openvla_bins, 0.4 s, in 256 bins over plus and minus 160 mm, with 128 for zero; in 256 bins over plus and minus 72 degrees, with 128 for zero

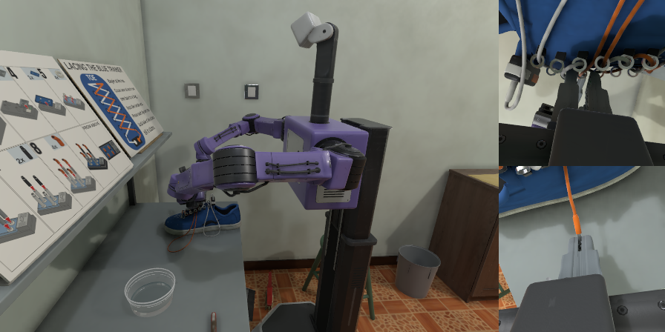R -199 128 1139, -3 100 -3, -100 -3 -2, 2. L -200 140 1037, 8 36 93, -99 15 3, 12. Base. Camera 567, 2 -95 -31

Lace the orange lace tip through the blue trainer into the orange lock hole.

119 56 114 143 127 142 0 128 128 128 128 128 128 34 128 128 128
